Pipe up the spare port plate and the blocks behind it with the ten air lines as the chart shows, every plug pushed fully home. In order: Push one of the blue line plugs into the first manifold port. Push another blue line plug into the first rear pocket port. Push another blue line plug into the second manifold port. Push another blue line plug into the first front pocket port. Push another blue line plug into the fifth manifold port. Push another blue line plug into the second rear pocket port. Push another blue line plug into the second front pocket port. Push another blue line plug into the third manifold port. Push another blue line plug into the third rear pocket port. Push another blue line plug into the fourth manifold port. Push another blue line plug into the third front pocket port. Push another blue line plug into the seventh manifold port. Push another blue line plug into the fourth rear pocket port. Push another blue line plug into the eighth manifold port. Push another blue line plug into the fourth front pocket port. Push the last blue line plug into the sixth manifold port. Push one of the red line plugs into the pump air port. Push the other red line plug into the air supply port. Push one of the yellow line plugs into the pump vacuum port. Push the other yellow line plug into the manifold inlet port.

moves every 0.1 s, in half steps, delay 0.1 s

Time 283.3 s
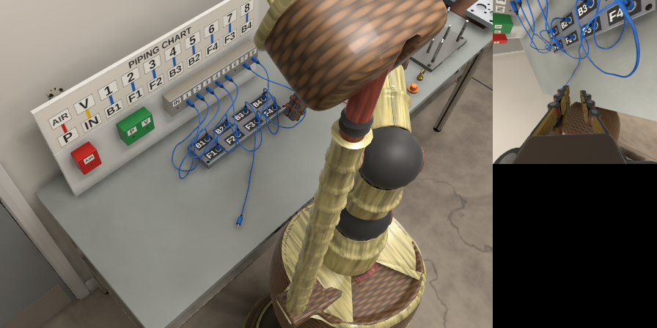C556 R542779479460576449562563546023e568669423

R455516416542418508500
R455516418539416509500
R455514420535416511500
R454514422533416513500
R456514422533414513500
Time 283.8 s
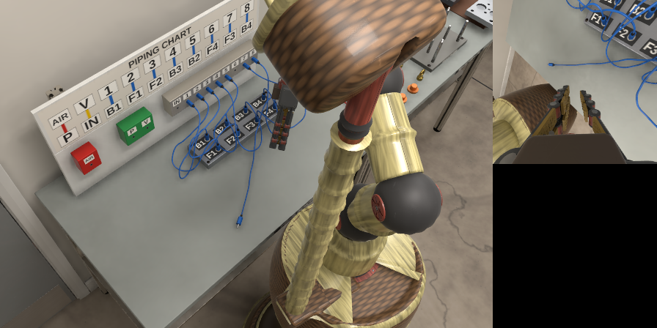C556 R530784460487591460508541591023e562664403

R457514420531414513500
R457512420529412512500
R456514422527412512500
R456516424525414510500
R456520426521422510500
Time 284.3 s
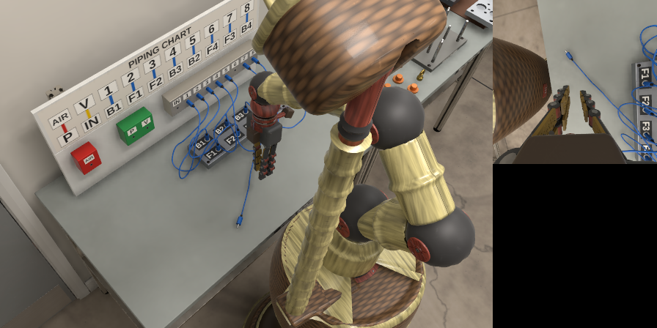C556 R516789437502599487427510568023e569661376

R460528428517436507500
R465540435511456507500
R469552441506476504500
R472556449500490502500
R476554456
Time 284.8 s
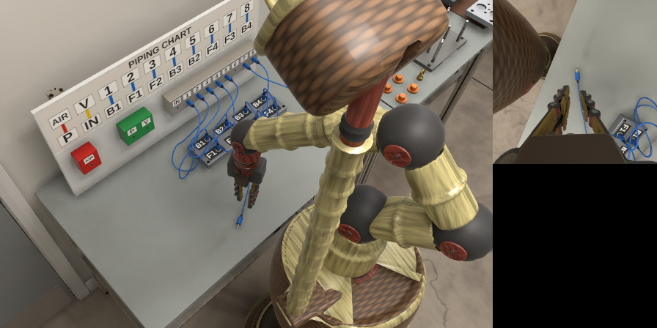C556 R506800420501600501405501530023e571664375

R483542466
R490528477
R497514488
R501504494
hold
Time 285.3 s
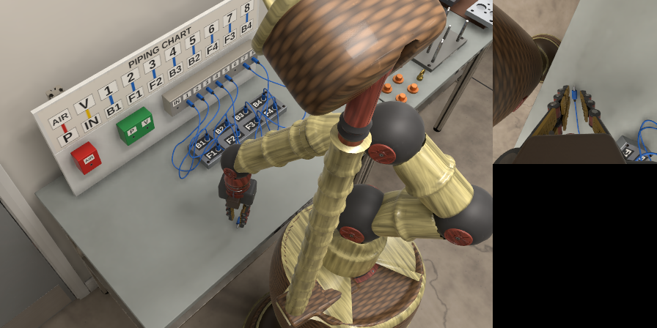C556 R502809413501600500405501530023e567666378

hold
hold
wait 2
R504498500
Re452446526
Re452446526
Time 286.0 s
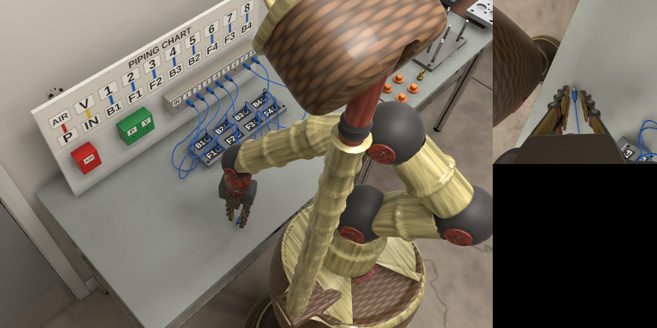C556 R502809413500600500405501530023e567666378

Re452446526
Re452446526
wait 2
R507504511
R512514523500500502500
R515526533
R515532535
R510532525
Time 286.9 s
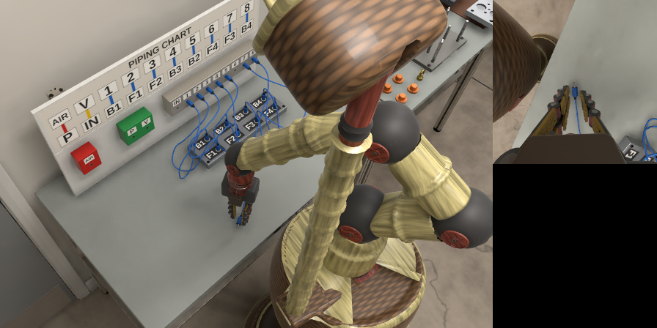C556 R504813418500600499405500530023e563669380

R507528509
R504520502
R504514498
R502506500
R502502498502500502490
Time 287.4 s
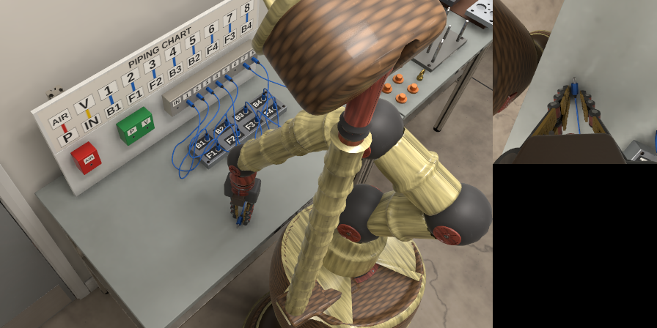C556 R505819421500600500405500530023e560670383

R502502498500500502477
hold
R502502498500500500500
hold
R500502500
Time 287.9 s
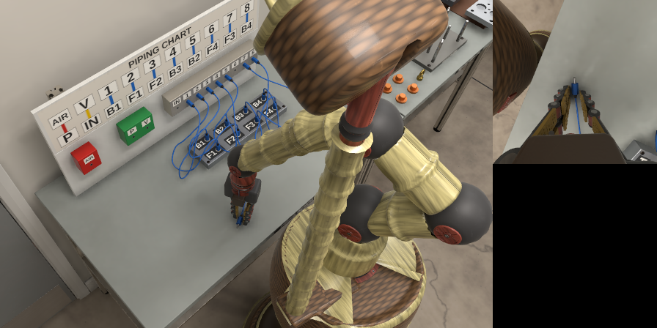C556 R505820421500600500405500530019e560670383

hold
hold
hold
hold
hold
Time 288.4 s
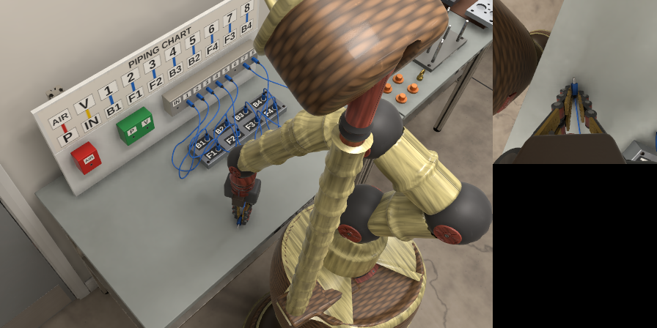C556 R505820421500600500405500530013e559670383

hold
R502494498
R504482494
R509460491
R509436491
R509412491
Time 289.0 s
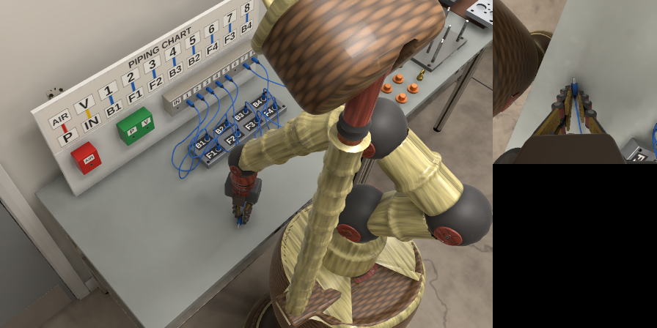C556 R505816420499600500405499530013e562668381

R509394491
R509382493498502498500
R508378499498504498500
R509386515498514498500
R509398537498528498500
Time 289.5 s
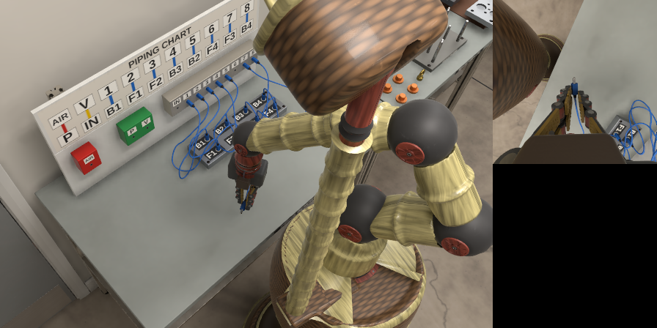C556 R507789418498600501405498532013e578658371

R508420567498544498500
R508440593498556498500
R509464611500564498500
R508478621502568498500
R508490623502570498500
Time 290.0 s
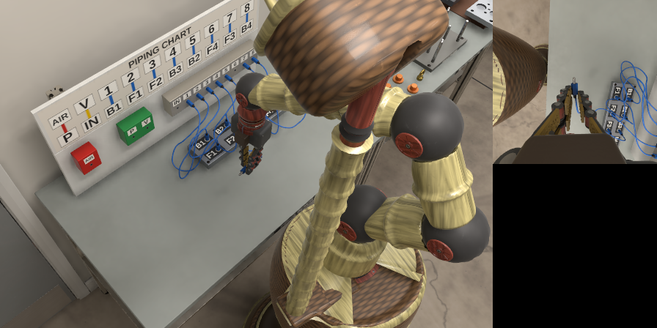C556 R509770437499600499426500567013e574652371

R508496623502570498500
R510498623504570498500
R510498625504570500500
R508498625504570500500
R508498623502570498500
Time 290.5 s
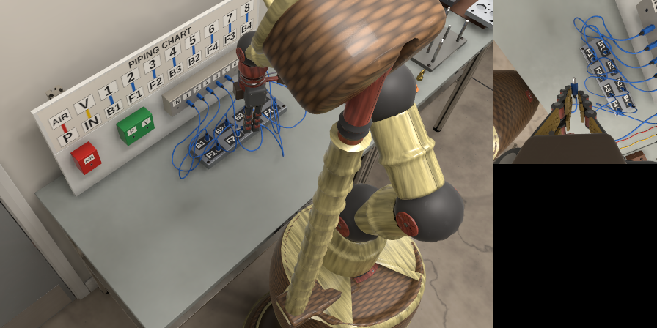C556 R511770473499600499487501599013e558653395

R508498623502570498500
R508500625504570500500
R508500623504570500500
R508500621504568500500
R505506609504558500500
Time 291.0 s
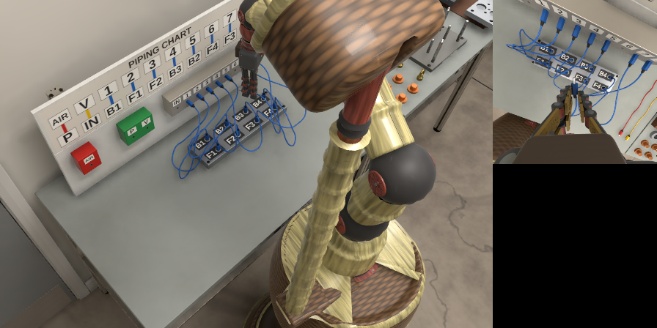C556 R513770505500600499548501588013e551660420

R500516590502548500500
R494530566502534500500
R490540545504520500500
R488544527
R487540517
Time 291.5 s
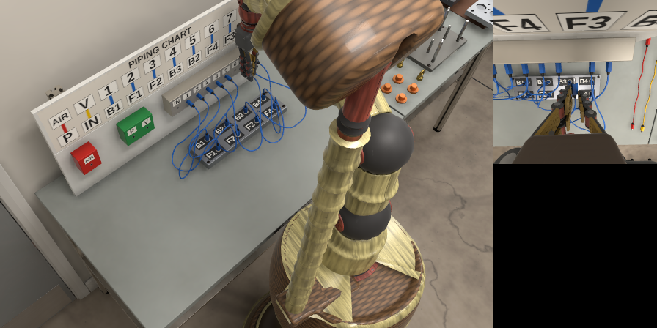C556 R512778525500600500574500568013e546668434

R491530509
R496518506
R498506502
hold
hold
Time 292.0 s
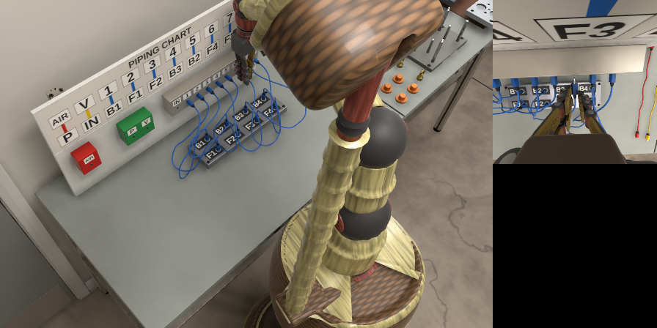C556 R509784527500600501574500568013e545671437

hold
hold
R500496502498500500500
R496496506
R491496509
R489496511
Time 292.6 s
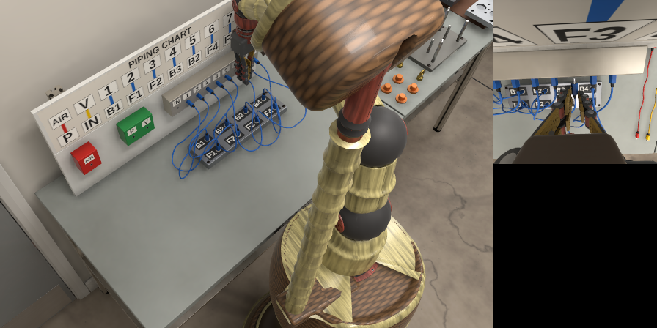C556 R509784528500600500574500568013e544672439

R489494511
R489496509
R489494513
R487494515
R489494513504500502500
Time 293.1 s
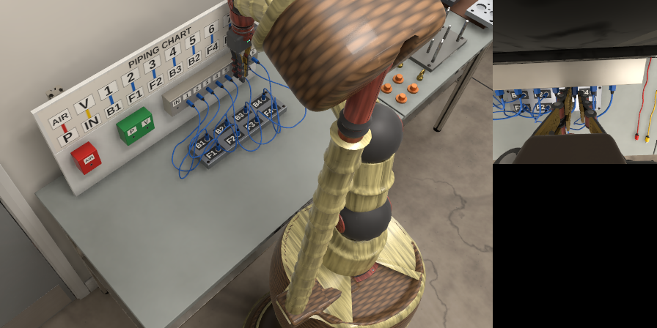C556 R506784530501600499574500568013e542674441

R489494513
R491494509
hold
R498496504
R502496498502500500500
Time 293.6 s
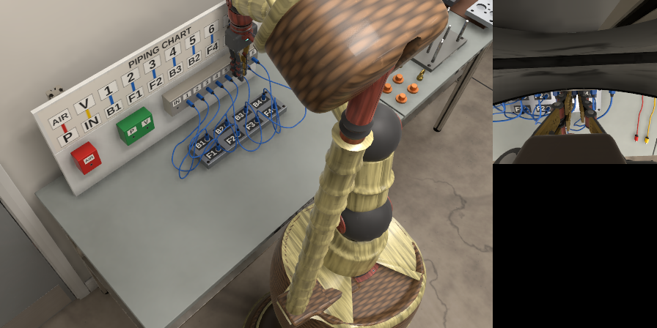C556 R505784531501600499574500568013e542674442

R504496498
hold
hold
R502498498500500500510
hold
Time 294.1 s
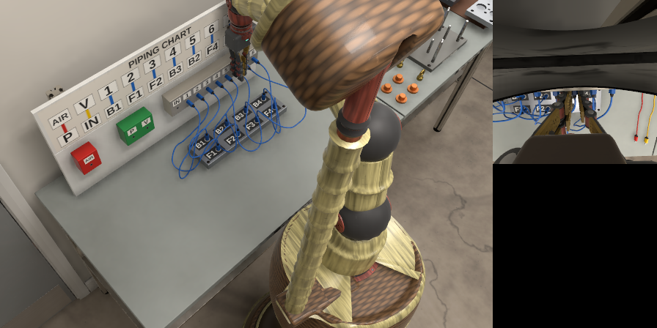C556 R505784531501600499573500568013e542674441

hold
hold
hold
hold
R504490496
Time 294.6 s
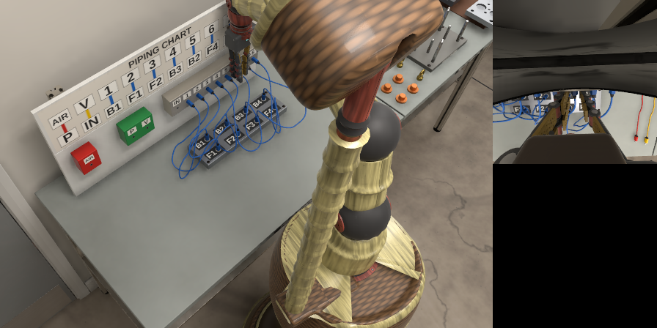C556 R505784531501600499573500568023e542674441

R506482495
R511466489
R522446478
R537438467500506500500
R549440462500516500500
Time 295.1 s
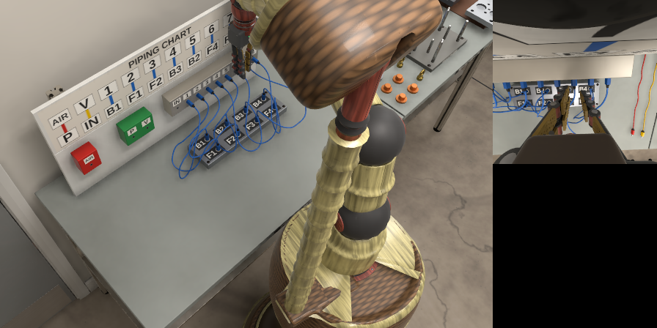C556 R510775527501600500575499567023e546667435

R559458467500532500500
R566480479500550500500
R569502490498564500500
R571514496498572500500
R570518500500576500500
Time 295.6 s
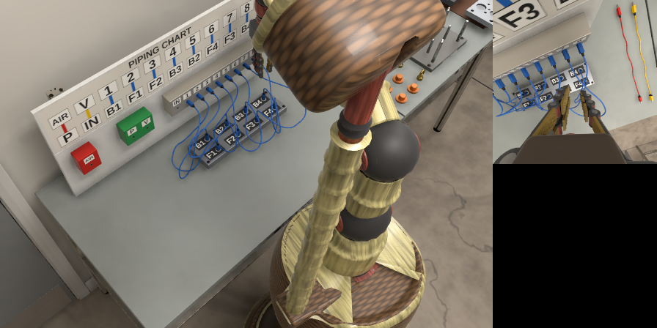C556 R527771522500600500597500525023e554661428

R570518498500576500500
R570516498500576500500
R570516498500578500500
R568518500500578498500
R568518500500578498500
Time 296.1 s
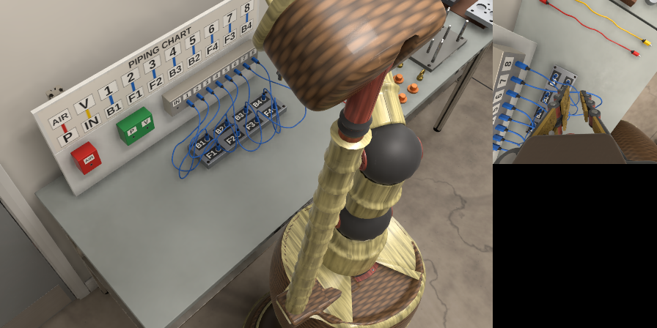C556 R545777522500600500589500455023e560661428

R568518498500576498500
R570518498500576500500
R570516498502578500500
R568518498502578498500
R568516498500576498500
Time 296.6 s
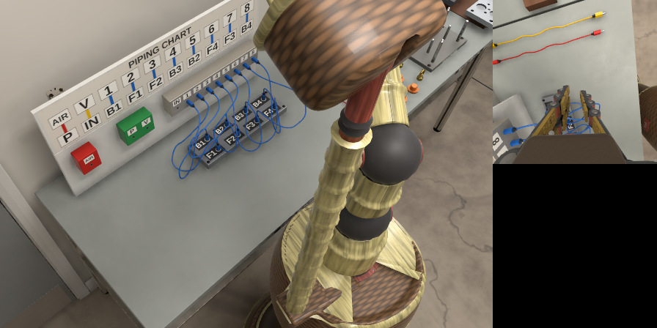C556 R564782522500600500537500407023e567662429

R568518498500576500500
R568518500500578500500
R568518498500578498500
R566518498500576498500
R566518498502576498500
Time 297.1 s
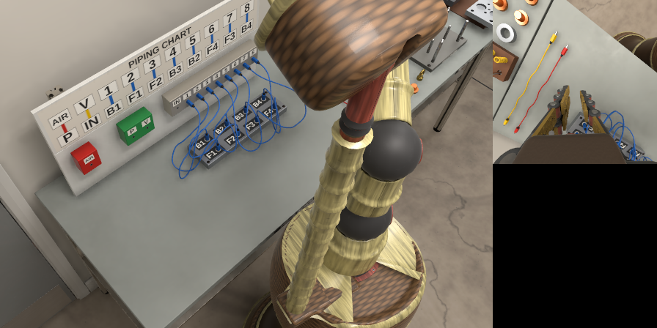C556 R582788522499600499467499406023e574664432

R566522498502568498500
R566528498500556498500
R562540497500540500500
R560552499502522500500
R554556499502508498500
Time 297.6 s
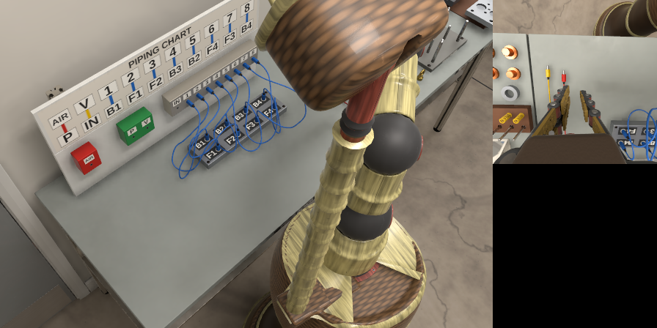C556 R600798522499600500429499430023e582670437

R548552498
R538542497
R526528496
R514512497
Re500522500
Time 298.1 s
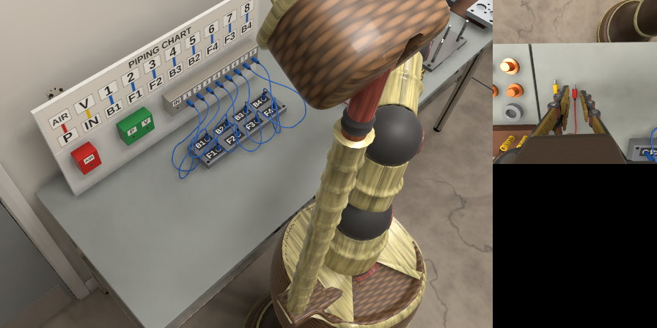C556 R609809522500600500428500430023e587675441

Re498520498
hold
hold
hold
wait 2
R496496496
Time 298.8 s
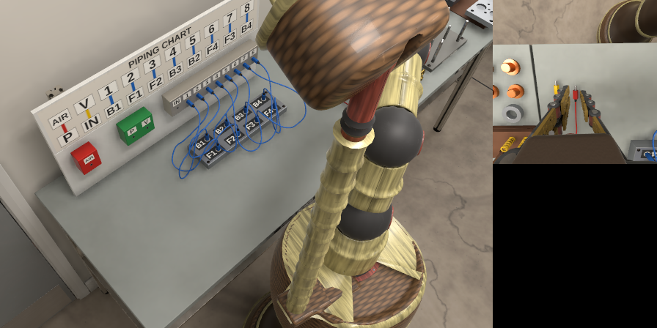C556 R609809522500600500429500430023e586677440

hold
hold
hold
R492506505500502500500
R483516513500504500500
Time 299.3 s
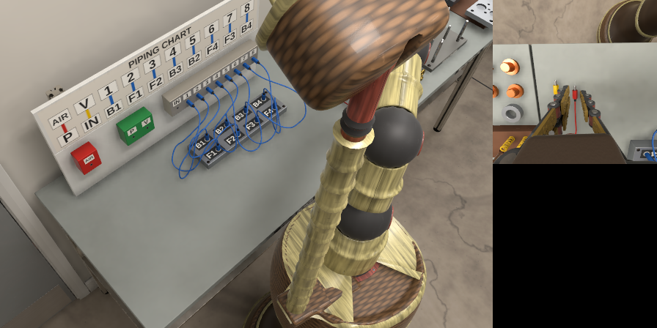C556 R609809522500600500428500430023e586677441

R476526520498504500500
R476530526500504500500
R483530517
R492526503
R498520496
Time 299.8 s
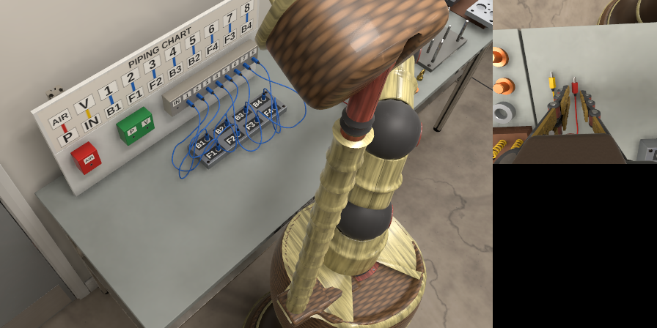C556 R604817527500600499426499432023e585683447

R498514496
hold
R498502498
hold
R498502498500500500490
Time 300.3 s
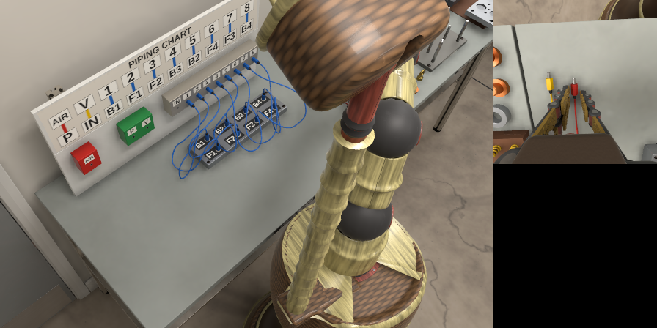C556 R604820527500600500426500432023e585684447

R498502498500500500490
R498502498500500500490
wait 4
R498502498500500500490
R498500496500500500484
hold
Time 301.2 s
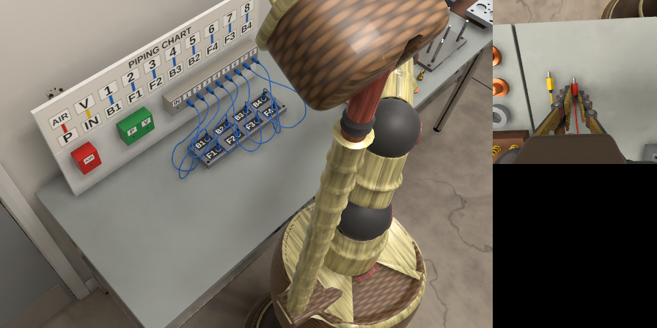C556 R604820527500600500426500433014e585684448

hold
hold
hold
hold
R498492496
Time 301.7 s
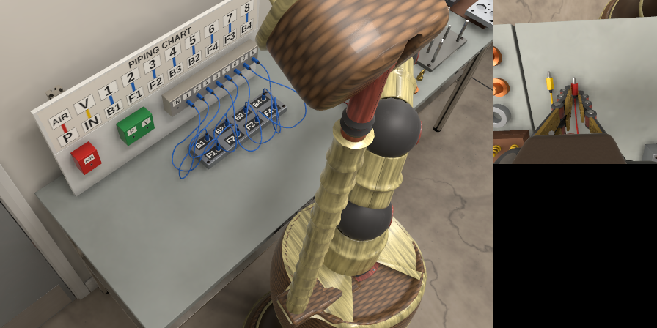C556 R604820527500600500426500432013e585684448

R498482496
R500460496500498500500
R501438494500492500500
R499414488500484500500e494462473
R497396484498476500500e491456463
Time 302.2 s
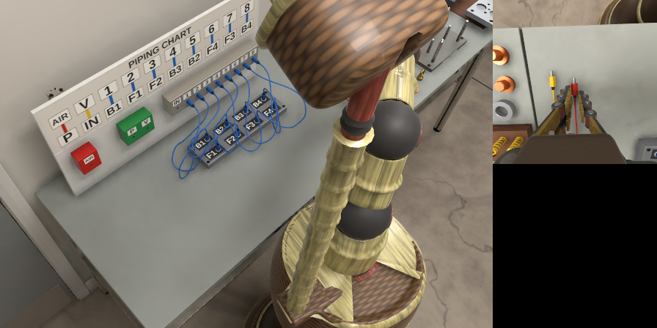C556 R604813527500600500428500431013e585680445

R498380480498470500500
R498372480498466500500
R498370478498462502500
R498370478498462502500
R498372476498462500500
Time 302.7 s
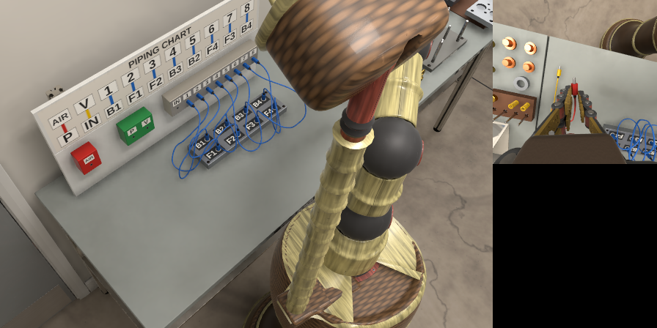C556 R603779521500600500453500412013e581661428

R494372473498462500500
R485382465498462500500
R476392452498462500500e482464446
R461406435498462500500e477466434
R446418421498464500500e474468424
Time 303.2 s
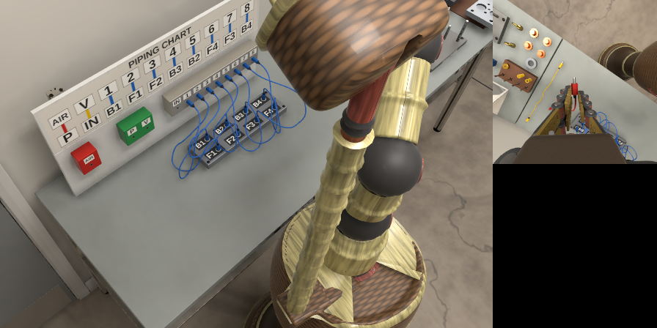C556 R599749512500600501486501401013e576649411

R437428412498464500500e475470418
R431440410496462502500e477476416
R425456411496462502500e479482416
R417472415496462502500e483488418
R407484416498462502500e488496423
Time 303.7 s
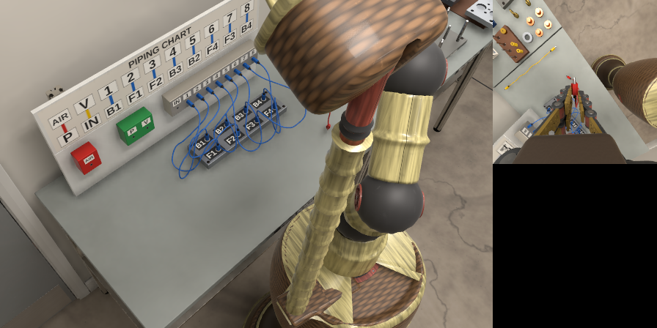C556 R581734490501600501520501402013e570643386

R403492416498462502500
R401498415498462502500
R401498417498462502500
R402498420498462502500
R402498420496462504500
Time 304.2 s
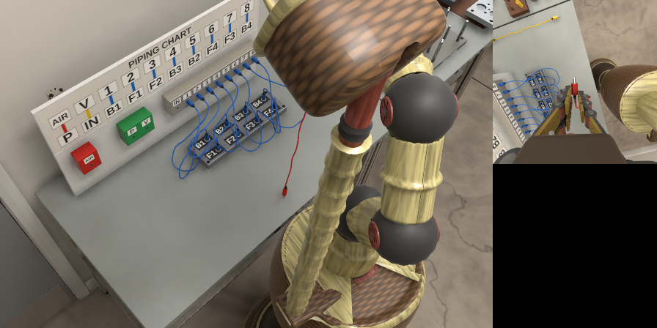C556 R554733469502600501552500415013e571644366

R400500419496464504500
R400504421498464502500
R398508423498462502500
R398514425498462504500
R398518427498462504500
